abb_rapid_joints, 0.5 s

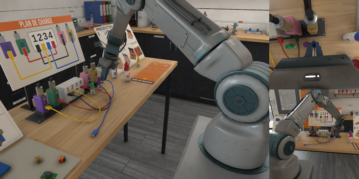R joints 17 52 -24 81 49 40 -65, 661 -314 54, 37 0 -93, 1 -100 0, 11. Torso joints 551. Base. Camera 114 460 427, 39 -82 -42, -90 -43 0
MoveAbsJ [16.6,52.0,-24.0,80.6,49.2,40.1,-65.2], vmax, fine, tool0;
g_MoveTo 11.4;
Set_torso [550.9];
Set_base [0.0,0.0,0.0];

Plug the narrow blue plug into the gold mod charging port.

MoveAbsJ [16.1,54.2,-24.9,75.8,47.8,42.4,-62.1], vmax, fine, tool0;
g_MoveTo 0.0;
Set_base [0.1,0.0,0.0];
